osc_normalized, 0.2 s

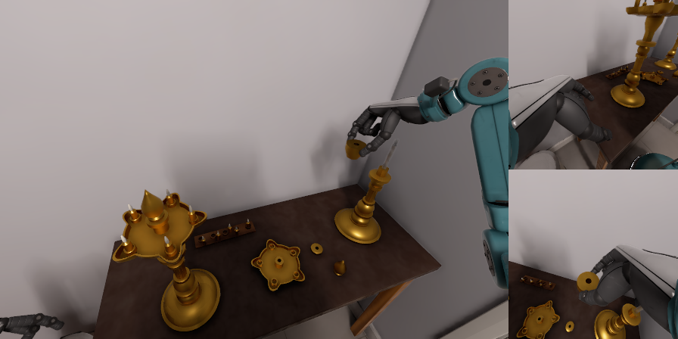R 477 -384 393, 6 50 -87, 99 -13 0, 23, tips 15 19 124, 15 71 125, 7 44 63. L 362 315 149, -18 -65 -74, -96 26 0, 48, tips 15 -4 125, 15 -90 126, 6 -44 74. Base. Head -18 38. Camera 145 -26 652, 75 -24 -62, -31 -95 0

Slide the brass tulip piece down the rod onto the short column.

[0.053, -0.268, 0.113, 0.004, 0.004, -0.041, 0.82, 0.000, 0.000, 0.000, 0.000, 0.000, 0.000, 0.000, 0.000, 0.000, 0.000, 0.000, 0.000, 0.000, 0.000, 0.000, 0.01, 0.000, 0.000, 0.000, 0.000, 0.000, 0.000, 0.000, 0.000, 0.000, 0.000, 0.000, 0.000, 0.000, 0.000]
